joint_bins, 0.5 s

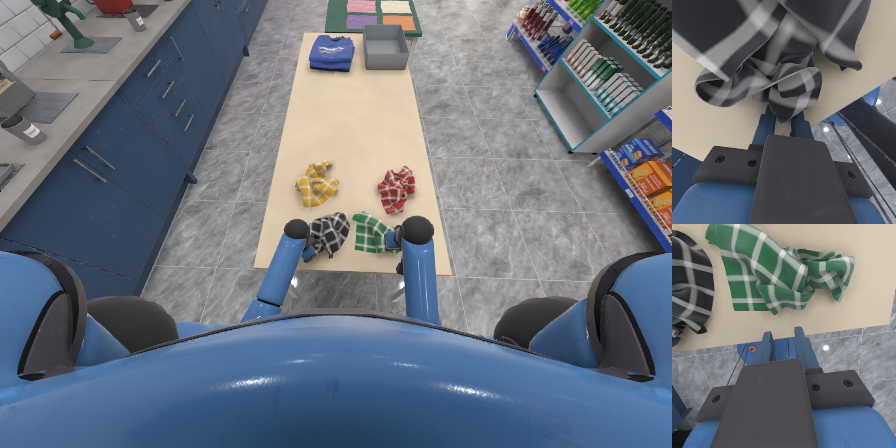R joints -4 -12 130 -1 -106 4, 383 -195 142, 21 0 -98, 0 -100 0, 30. L joints -17 -4 100 0 -96 -37, 396 118 15, 0 0 -100, -81 -58 0, 25. Torso joints 743. Base. Head 0 62. Camera 95 0 850, 47 0 -88, 0 -100 0

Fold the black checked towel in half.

128 128 128 128 128 128 82 128 128 128 128 128 128 52 128 128 128 128 128 128
